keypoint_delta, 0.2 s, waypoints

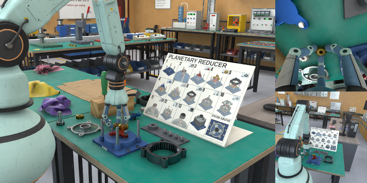R -80 438 1068, 0 100 0, -11 0 -99, 26, tips 0 -21 146, 18 10 146, -18 10 146. Base. Camera 452, 0 27 96, 100 0 0

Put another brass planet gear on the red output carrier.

R500500500498500484502500515t500520490i475486485m525486485 B500500500
